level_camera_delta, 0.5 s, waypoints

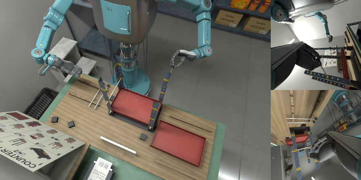R -328 717 526, 73 -14 -67, 60 62 52, 16, tips 15 31 124, 24 62 125, 7 62 125. L 218 746 603, -59 26 -76, 72 59 -36, 6, tips 16 -37 124, 25 -58 125, 5 -57 124. Base. Camera 1785, -1 86 51, 100 1 0

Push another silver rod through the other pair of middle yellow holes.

R500500500500500500501t500500500i500499500m500500500 L494500488500501500494t503478491i497513495m500508496 B500500500
